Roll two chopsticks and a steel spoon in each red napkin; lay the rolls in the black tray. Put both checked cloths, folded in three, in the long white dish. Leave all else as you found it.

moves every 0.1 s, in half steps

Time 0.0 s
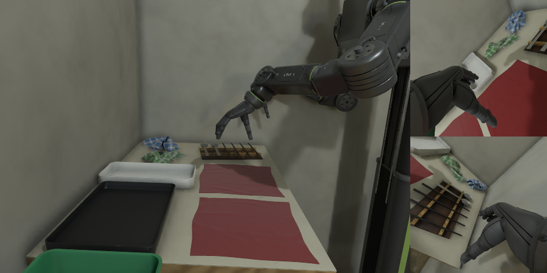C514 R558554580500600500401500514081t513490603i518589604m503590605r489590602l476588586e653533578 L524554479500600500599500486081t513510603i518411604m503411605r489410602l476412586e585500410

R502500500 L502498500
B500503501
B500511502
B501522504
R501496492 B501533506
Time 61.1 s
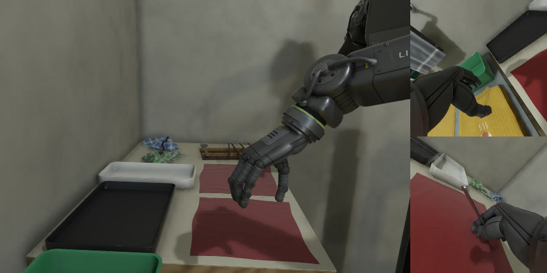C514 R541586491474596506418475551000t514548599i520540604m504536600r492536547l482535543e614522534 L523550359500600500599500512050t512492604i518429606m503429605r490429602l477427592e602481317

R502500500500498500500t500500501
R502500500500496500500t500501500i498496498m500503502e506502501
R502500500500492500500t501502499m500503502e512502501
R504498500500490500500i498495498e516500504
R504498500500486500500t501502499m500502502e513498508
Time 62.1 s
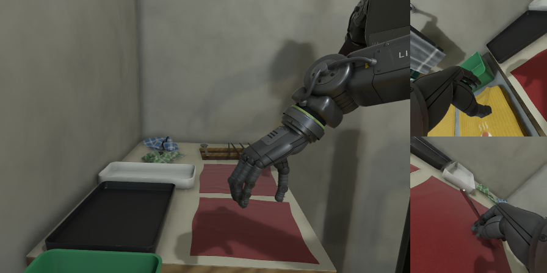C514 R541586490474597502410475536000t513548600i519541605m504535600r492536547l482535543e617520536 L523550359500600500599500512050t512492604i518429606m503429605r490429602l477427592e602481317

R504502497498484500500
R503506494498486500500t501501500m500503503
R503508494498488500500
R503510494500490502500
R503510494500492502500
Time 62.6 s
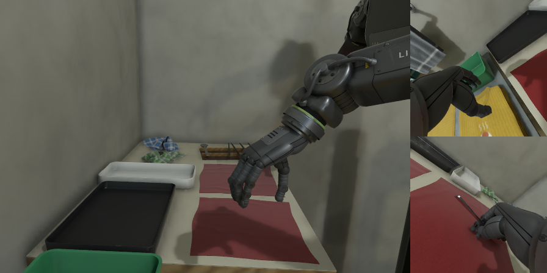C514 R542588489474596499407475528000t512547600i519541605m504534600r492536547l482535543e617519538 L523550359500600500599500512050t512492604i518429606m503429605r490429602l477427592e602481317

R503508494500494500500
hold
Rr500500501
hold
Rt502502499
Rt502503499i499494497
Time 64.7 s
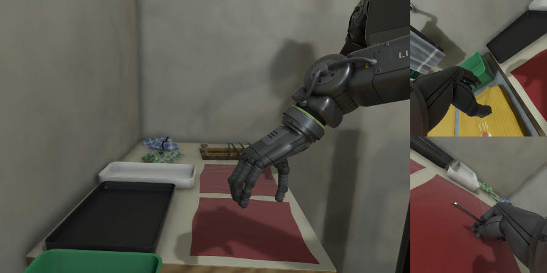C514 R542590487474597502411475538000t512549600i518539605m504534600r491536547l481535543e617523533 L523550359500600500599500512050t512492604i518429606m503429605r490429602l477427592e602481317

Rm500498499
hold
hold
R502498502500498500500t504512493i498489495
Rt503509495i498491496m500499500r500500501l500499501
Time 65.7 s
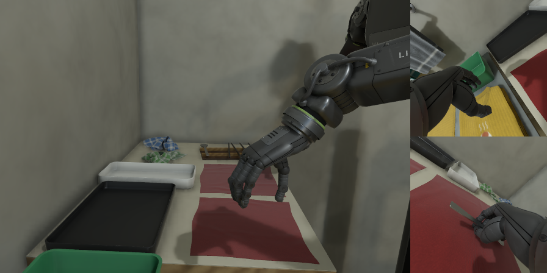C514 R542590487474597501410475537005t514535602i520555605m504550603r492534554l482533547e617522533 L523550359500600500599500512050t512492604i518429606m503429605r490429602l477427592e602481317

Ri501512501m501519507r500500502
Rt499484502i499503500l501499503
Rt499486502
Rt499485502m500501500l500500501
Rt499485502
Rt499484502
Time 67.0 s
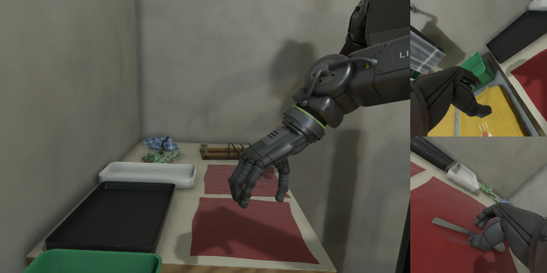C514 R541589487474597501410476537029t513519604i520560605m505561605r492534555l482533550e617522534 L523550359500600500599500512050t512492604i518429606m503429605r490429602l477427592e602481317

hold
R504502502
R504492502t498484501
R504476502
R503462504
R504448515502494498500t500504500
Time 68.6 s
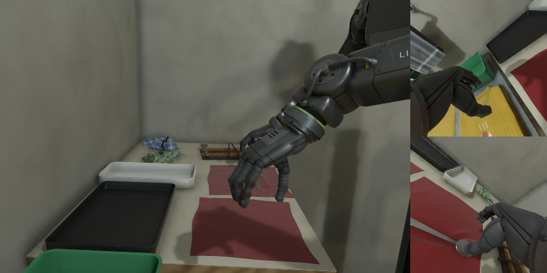C514 R543575500482598501404482521058t513503605i520574605m505574605r492534555l482533550e625514546 L523550359500600500599500512050t512492604i518429606m503429605r490429602l477427592e602481317

hold
R500498502500500502500
R487488504497500510500
R463472508493500523500
R438448511487498541500e510502497
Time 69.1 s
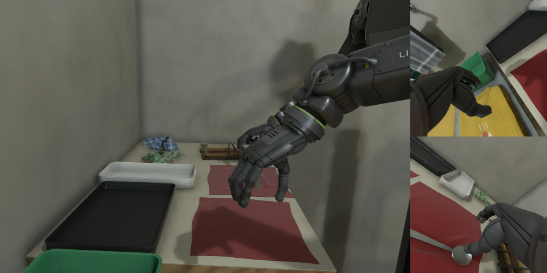C514 R539573500475597499406475522058t513503605i520574605m505574605r492534555l482533550e625513546 L523550359500600500599500512050t512492604i518429606m503429605r490429602l477427592e602481317

R417426516483492556500e515504494
R411406519482484566500e521506494
R419394522484474569500e525506495
R437398524488462563500
R462418530496452548500
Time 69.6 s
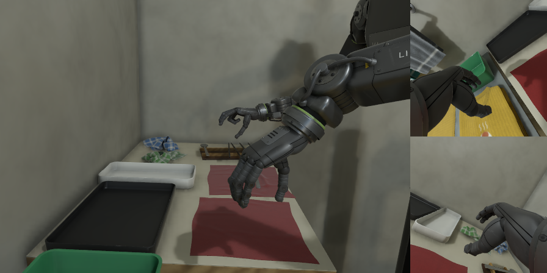C514 R521552504437575480423438512058t513504605i520574605m505575605r492534555l482533550e629514546 L523550359501600500599500512050t512492604i518429606m503429605r490429602l477427592e602481317

R491456539507448525500e535506490
R519502559518450498500e537504492
R544546584528460471500e537504492
R563578614533476448500e537504492
R579596641537494432500e535500494
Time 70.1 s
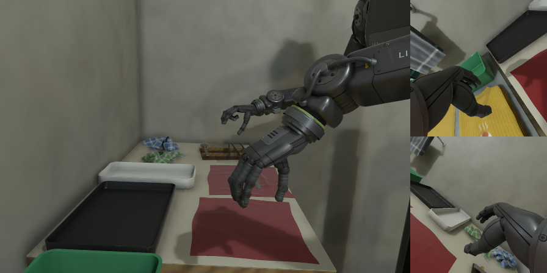C514 R527557520453584474417448479058t513504605i520574605m505575605r492534555l482533550e637515544 L523550359500600500599500512050t512492604i518429606m503429605r490429602l477427592e602481317

R593598659536510424500e531496498
R599586659533522427500e529496497
R595566643530528435500e523496497
R581542615524528451500e516498498
R557524576516522466500e510498499
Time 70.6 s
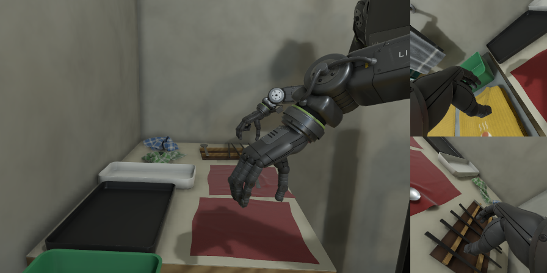C514 R546572548492600496401492486058t513504605i520574605m505575605r492534555l482533550e643514544 L523550359500600500599500512050t512492604i518429606m503429605r490429602l477427592e602481317

R532510538e504500500
R512504514505504493500
hold
hold
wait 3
R500498496
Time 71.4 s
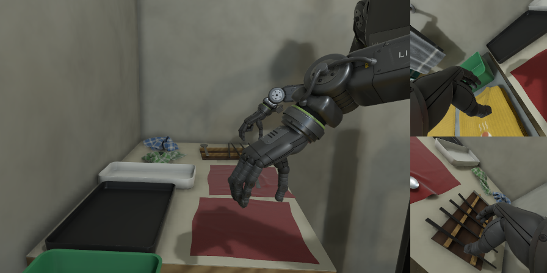C514 R550574553500600500400500491058t513504605i520574605m505575605r492534555l482533550e644514544 L523550359500600500599500512050t512492604i518429606m503429605r490429602l477427592e602481317

hold
hold
hold
hold
R502510500i500499500m500499500
R504524500t500506500i500496500m500497499r500500499l501500499
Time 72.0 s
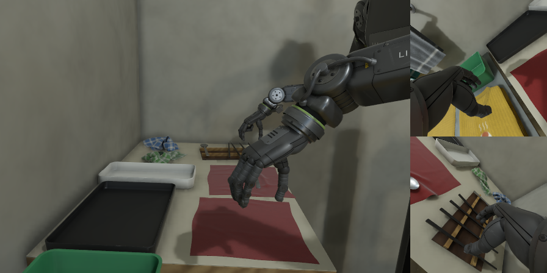C514 R549574553500600500400500491058t513504605i520574605m505574605r492534555l482533550e643514544 L523550359500600500599500512050t512492604i518429606m503429605r490429602l477427592e602481317

R504536500t500501500i500499500m500499500r499500500
R502540500t500504500i500498500m500498500
R502540500t500499499i500502500m500501500r500500501
R502534500t500499500m500501500
R504524499
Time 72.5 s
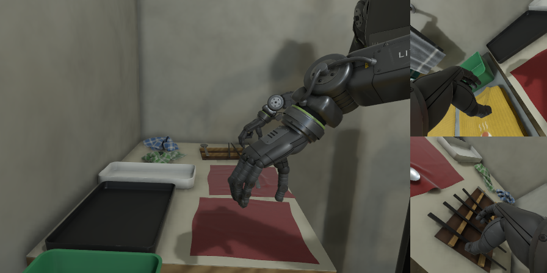C514 R550582553500600500400500491054t513506604i520573605m505573605r492534556l482533550e642516542 L523550359500600500599500512050t512492604i518429606m503429605r490429602l477427592e602481317

hold
hold
hold
R502500500
R500504502
R500506502
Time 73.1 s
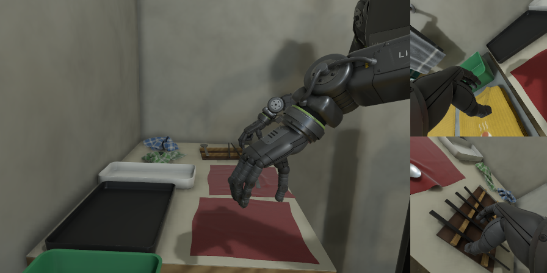C514 R550584553500600500400500491056t513505605i520574605m505574605r492534556l482533550e641517541 L523550359500600500599500512050t512492604i518429606m503429605r490429602l477427592e602481317

R500510500
R502510500
R502512500
R502510500
hold
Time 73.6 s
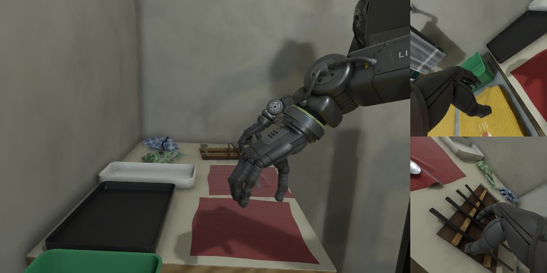C514 R550586553500600500400500491056t513505605i520574605m505574605r492534556l482533550e640517541 L523550359500600500599500512050t512492604i518429606m503429605r490429602l477427592e602481317

R502502500
hold
hold
Rt500505500i500494500m500494500
Rt500510500i500488500m500489500
Rt500511500i500488500m500488500
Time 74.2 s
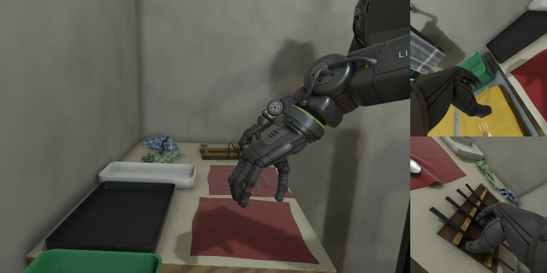C514 R550587553500600500400500491042t513511605i520566605m505566605r492534556l482533550e640518540 L523550359500600500599500512050t512492604i518429606m503429605r490429602l477427592e602481317

Rt500511500i500488500m500488500
Rt500510500i500495500m500495500
Rt500503500i500495500m500495500
Rt500504500m500497500
Rt500503499i500497500r500500499
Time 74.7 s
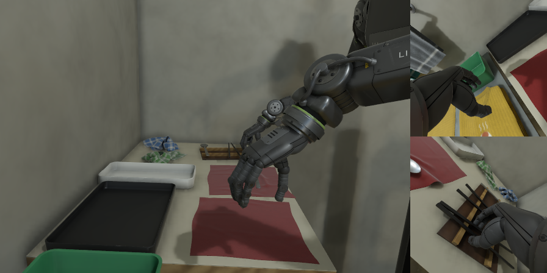C514 R550587553500600500400500491023t513521605i520556605m505557605r492534556l482533550e640518540 L523550359500600500599500512050t512492604i518429606m503429605r490429602l477427592e602481317

Rt500502500i500499500r499500500
Rt500504499i500498500m500498500r500500499
Rt500501500i500498500m500498500r500500501l500500501
Rt500505500i500495500m500495500r501500500
Ri500495500m500495500r500500501
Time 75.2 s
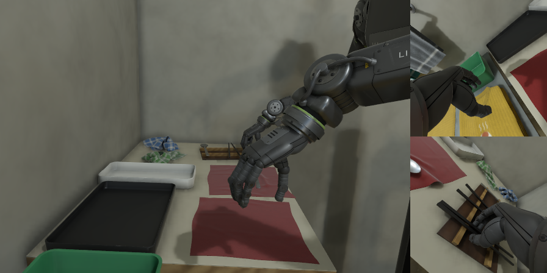C514 R550587553500600500400500491017t513524604i520553605m505554605r492534556l482533550e640518540 L523550359500600500599500512050t512492604i518429606m503429605r490429602l477427592e602481317

Rt500504500i500495500m500495500
Rt500501500i500499500m500499500r499500500
Rt500506498i500497499m500497499r500500498l500500499
Rt500509497i499496498m500496498l500500498
Rr500500497l501500498
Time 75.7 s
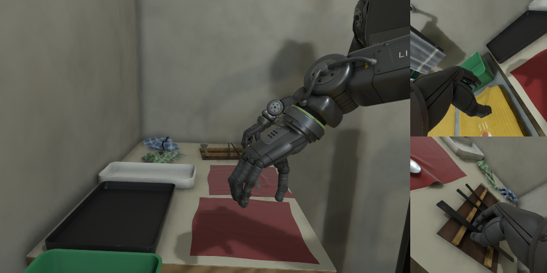C514 R550587553500600500400500491008t513529604i520549605m505550605r492534554l482533549e640518540 L523550359500600500599500512050t512492604i518429606m503429605r490429602l477427592e602481317

Ri499496499m500496498l501500498
Rt501507498r500500498l501500498
Rr500500498l500500498
Rr500500498l500500498
Rr500500498l500500498
Rr500500498
Rr500500498l500500498
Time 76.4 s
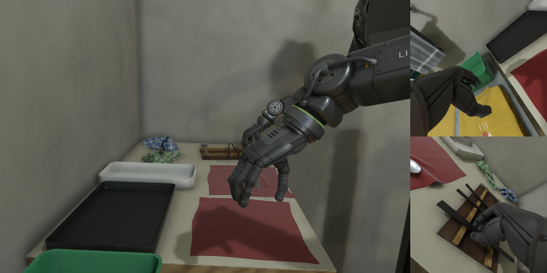C514 R550587553500600500400500491008t513529604i520549605m506549605r492533550l482533545e640518540 L523550359500600500599500512050t512492604i518429606m503429605r490429602l477427592e602481317

Rr500500498
Rr500501498l500501498
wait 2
R502496500r500501499l500501499
R502492500
R502486500
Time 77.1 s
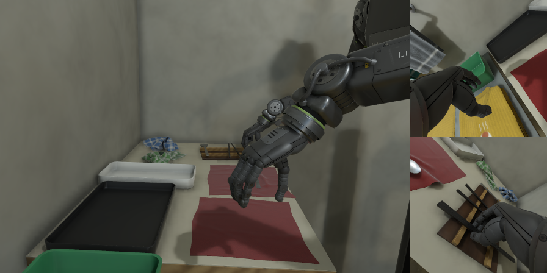C514 R550586553500600500400500491008t513529604i520549605m506549605r492535547l482535543e640517541 L523550359500600500599500512050t512492604i518429606m503429605r490429602l477427592e602481317

R502482500r499501500
R502478500
R502476500
R502478500
R502480500
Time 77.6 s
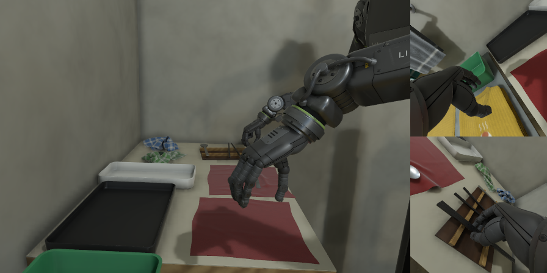C514 R550582553500600500400500491008t513529604i520549605m506549605r491536547l482535543e642516542 L523550359500600500599500512050t512492604i518429606m503429605r490429602l477427592e602481317

hold
Rr500501499
hold
hold
hold
R501496492
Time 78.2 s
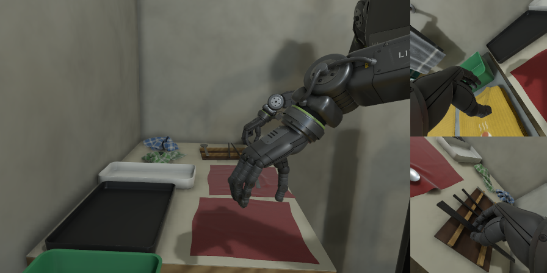C514 R550580553500600500400500491008t513529604i520549605m506549605r491536547l482535542e642516542 L523550359500600500599500512050t512492604i518429606m503429605r490429602l477427592e602481317

R500494482500502500500
R500492468
R499490458498504500500i500495498
R497486443
R496484433500504500500
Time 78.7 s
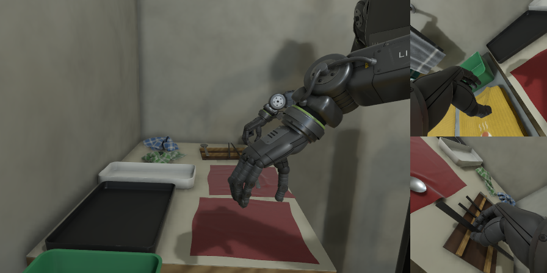C514 R549579545500600500400500493008t513529604i520549605m506549605r491536547l482535542e643518539 L523550359500600500599500512050t512492604i518429606m503429605r490429602l477427592e602481317

R497486423500506500500i499497499
R498488419
R498490417500506502500e505532444
R496494417500506500500i499496499e503534440
R498498417500506500500
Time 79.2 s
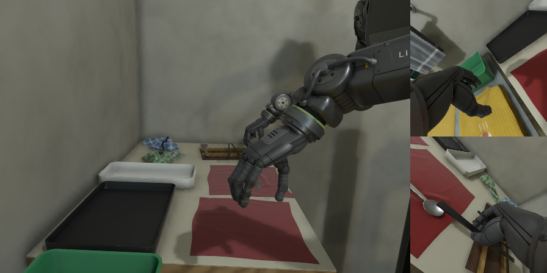C514 R548577528500600500400500497008t513529604i520549605m506549605r491536547l482535542e645524529 L523550359500600500599500512050t512492604i518429606m503429605r490429602l477427592e602481317

R498500417502506500500
R498500415504506500500
R498500415504506500500
R498500415504506500500
R498502415504506500500
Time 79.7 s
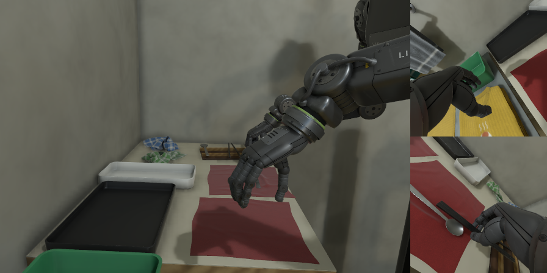C514 R547577510500600503400500502008t513529604i520549605m506549605r491536547l482535542e645530515 L523550359500600500599500512050t512492604i518429606m503429605r490429602l477427592e602481317

R498502415504506500500e494514447
R498504415504504500500t501507498e491512459
R498506417504504500500e487508474
R498506419504504500500e480508485
R496508421e474504497
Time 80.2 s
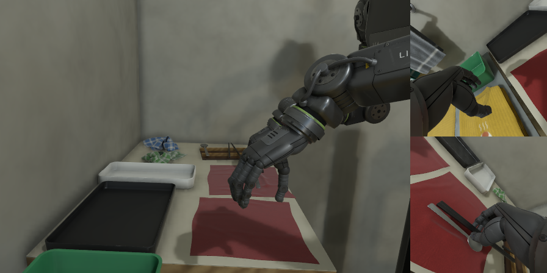C514 R546578491500600506400500506008t513529604i520549605m506549605r491536547l482535542e643533506 L523550359500600500599500512050t512492604i518429606m503429605r490429602l477427592e602481317

R495512425502502500500e469504502
R495520439e472504499
R498526453e476504499
R498526469e479502504
R500524480e483500506
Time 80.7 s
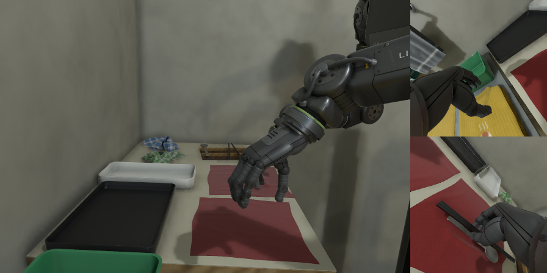C514 R545583480500600507400500506008t513529604i520549605m506549605r491536547l482535542e638533506 L523550359500600500599500512050t512492604i518429606m503429605r490429602l477427592e602481317

Re489500507
hold
R502502500
hold
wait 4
R501500506
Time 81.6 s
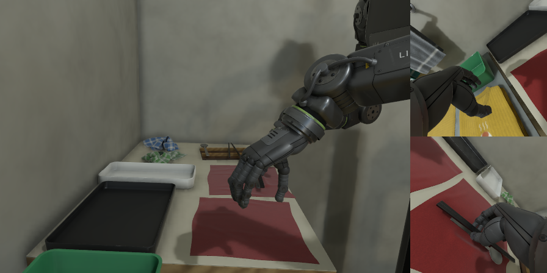C514 R545584479500600507400500506008t513529604i520549605m506549605r491536547l482535542e637533507 L523550359500600500599500512050t512492604i518429606m503429605r490429602l477427592e602481317

hold
hold
hold
hold
R502500502
R502504502500502500500
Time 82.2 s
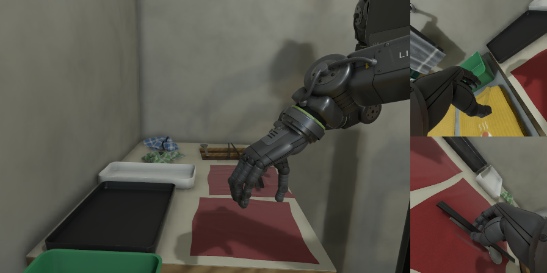C514 R545585479500600507400500506008t513529604i520549605m506549605r491536547l482535542e637533507 L523550359500600500599500512050t512492604i518429606m503429605r490429602l477427592e602481317

R502508502
R502510500500504500500
R502512500500504500500
R502512500500506500500
R504512502
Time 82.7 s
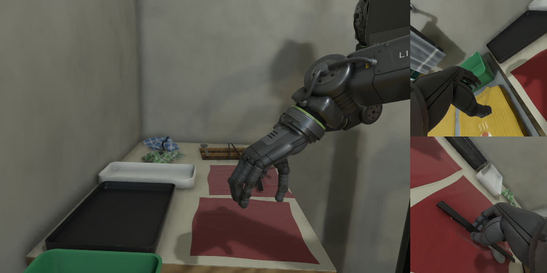C514 R545587479501600507400500509008t513529604i520549605m506549605r491536547l482535542e636534506 L523550359500600500599500512050t512492604i518429606m503429605r490429602l477427592e602481317

R504510502500504500500
R502508502
hold
hold
Rt501507498
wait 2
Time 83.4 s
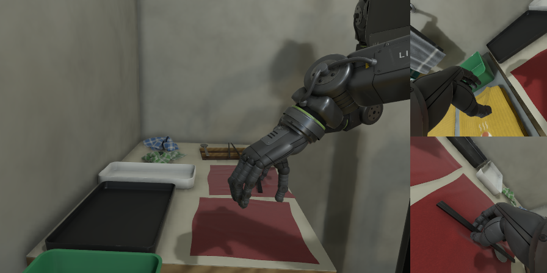C514 R545588479501600507401500510008t513529604i520549605m506549605r491536547l482535542e636534505 L523550359500600500599500512050t512492604i518429606m503429605r490429602l477427592e602481317

Rt501504499i500498499m500498499
Rt499500500i500499500m500500501
Rt500499500i500501500m500501500
Rt500498500i500502500m500502500
Rt500498500i500503500m500502499
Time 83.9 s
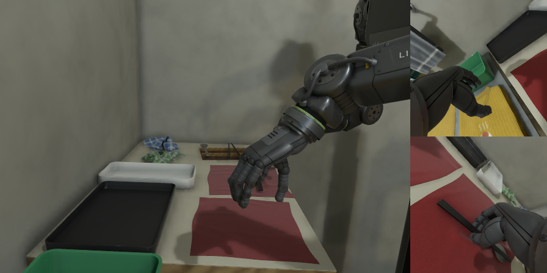C514 R545588479501600507401500510011t513527604i520551605m506551605r491536547l482535542e636534505 L523550359500600500599500512050t512492604i518429606m503429605r490429602l477427592e602481317

Rt500498500i500503500m500503500
Ri500503500m500503500r500500501l500500501
Rr500497503l500499502
Rt500496500i500505500m500504500r500499504l501498505
Ri500504500m500504500r500499506l500499503
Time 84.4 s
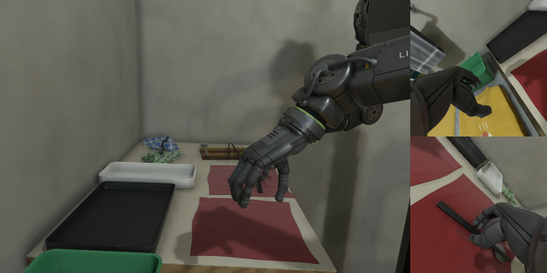C514 R545588479501600507401500510019t513524604i520556605m506555605r491535550l482533546e636534505 L523550359500600500599500512050t512492604i518429606m503429605r490429602l477427592e602481317

Rr500499505l500499502
Rt500498500r500499504l500500501
Rl501500501
Rl501500501
Rr500500501l500500501
Rl500500501
Rl500500501
Rl500500501
Rl500500501
R502498502l500500501
R502490500
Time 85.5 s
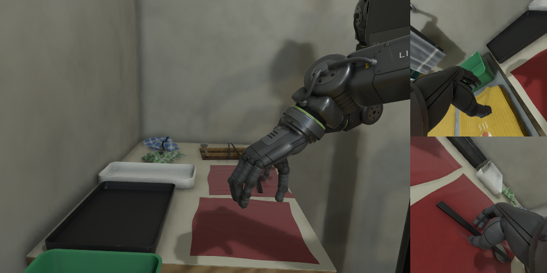C514 R545588479501600507401500510024t513521604i520558605m506558605r491534556l482533549e636534505 L523550359500600500599500512050t512492604i518429606m503429605r490429602l477427592e602481317

R502478500l501500501
R502466500
R501456506
R494452519500500504500
R483454536499498506500t500502500i500497500m500498500
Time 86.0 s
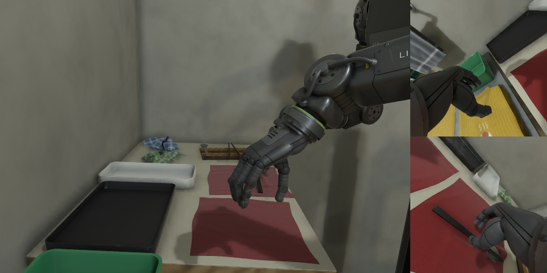C514 R545583480501600507401500510024t513521604i520558605m506558605r492534556l482533550e637533506 L523550359500600500599500512050t512492604i518429606m503429605r490429602l477427592e602481317

R471462557497496510500i500499500m500499500
R463470574497494512500t500507499i500497499m499497499r500500498l500500499
R458478583496494514500t500503500i500498500m500497500r500501500l500500501
R455482587496492514500t500503500i500498500m500498500r500500499l500499500
R455486587496492514500t500499501i500500501r500500501l500500501
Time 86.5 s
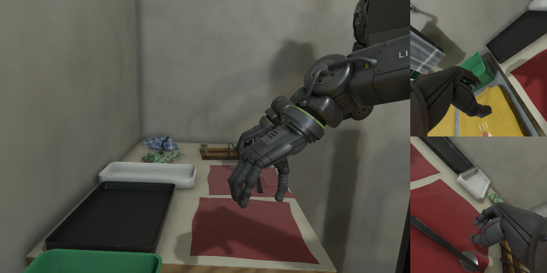C514 R536575494492600504401492506016t513526604i520554605m505554605r492534555l482533550e634531517 L523550359500600500599500512050t512492604i518429606m503429605r490429602l477427592e602481317

R455490587496494514500t500501500i500499500
R455490587496494516500t500499500
R457492587496494514500
R457494589496494514500
R457496587497494512500
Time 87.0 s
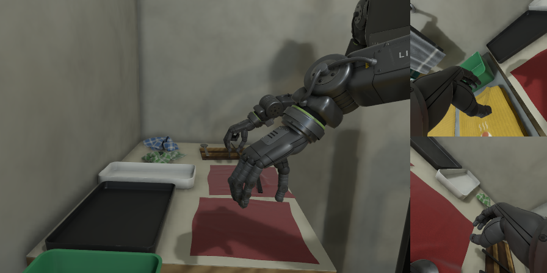C514 R526574513482598501402482502016t513525604i520554605m505554605r492534556l482533550e629525530 L523550359500600500599500512050t512492604i518429606m503429605r490429602l477427592e602481317

R459498590499494512500
R461500590499494512500
R465502590501494512500
R465502590501494510500
R467504591501494510500
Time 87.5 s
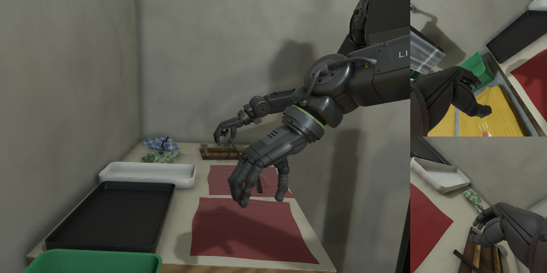C514 R517574531475597499403475497016t513525604i520554605m505554605r492534556l482533550e622517542 L523550359500600500599500512050t512492604i518429606m503429605r490429602l477427592e602481317

R467504591499496510500
R470506581499496508500
R473506569499496508500
R477506560
R479508554501500504500
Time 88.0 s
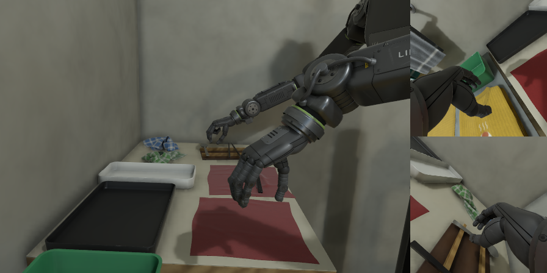C514 R510576547469595497405469493016t513525604i520554605m505554605r492534556l482533550e610504552 L523550359500600500599500512050t512492604i518429606m503429605r490429602l477427592e602481317

R483508554501502504500
R485510553501500504500
R484512548
R480518534
R479524524500498500500
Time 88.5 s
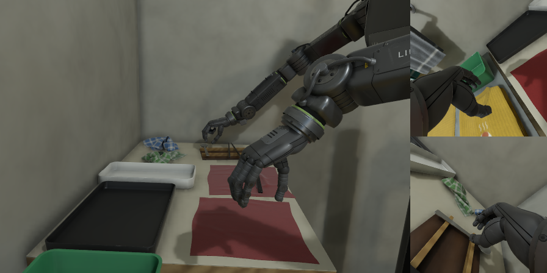C514 R506578556466594497406466493016t513525604i520554605m505554605r492534556l482533550e594493552 L523550359500600500599500512050t512492604i518429606m503429605r490429602l477427592e602481317

R482526512
R489522505
R496514500
R502506498502500500500
hold
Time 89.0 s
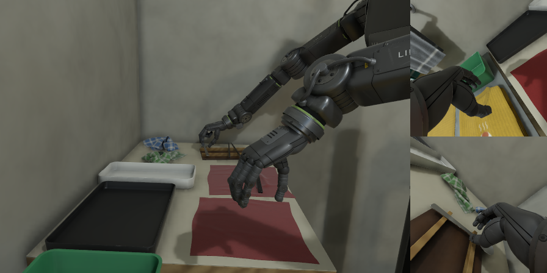C514 R502583558466594497406466492016t513525604i520554605m505554605r492534556l482533550e587497545 L523550359500600500599500512050t512492604i518429606m503429605r490429602l477427592e602481317

hold
hold
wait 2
R502498498
R502496496
hold
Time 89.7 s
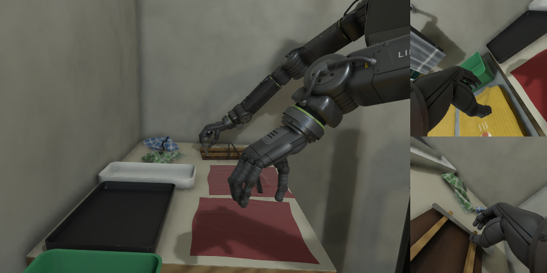C514 R502583558466594497406466492016t513525604i520554605m505554605r492534556l482533550e588497545 L523550359500600500599500512050t512492604i518429606m503429605r490429602l477427592e602481317

hold
hold
Rt500501500i500499500m500499500
R502502498t500503500l500500499
R502504498t500501500
R500508498
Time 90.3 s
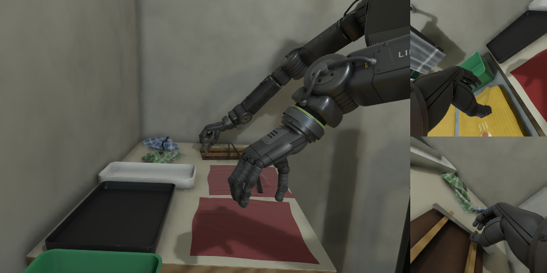C514 R502583558466594497406466492014t513527604i520553605m505553605r492534556l482533550e587497545 L523550359500600500599500512050t512492604i518429606m503429605r490429602l477427592e602481317

R500510498
R500512498
R500512498l500500501
R500510498
R500510498
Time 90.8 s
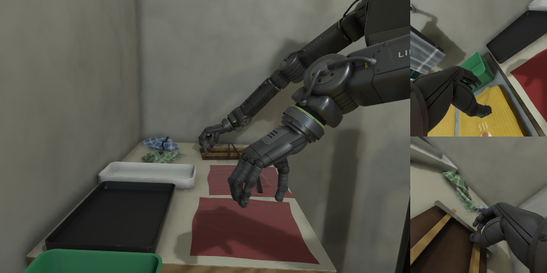C514 R502586558466594497406466492014t513526604i520553605m505553605r492534556l482533550e586500541 L523550359500600500599500512050t512492604i518429606m503429605r490429602l477427592e602481317

hold
hold
hold
hold
R502500498
Rt500501500i500499500m500498500
